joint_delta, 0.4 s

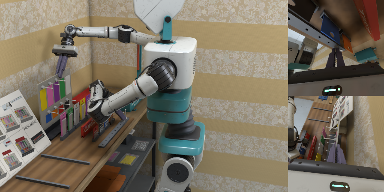R joints 100 22 -101 42 -43 77 -69, 643 -105 1080, 6 61 -79, 100 -9 0, 6. L joints 55 2 -76 80 85 -75 119, 314 -166 845, -39 -46 -80, 77 -64 0, 6. Torso joints 392. Base. Camera -162 1564 1623, 19 -92 -34, -98 -21 1

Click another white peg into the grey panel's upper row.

R493494495494495500496494 L507499505504504492507494 B500500500
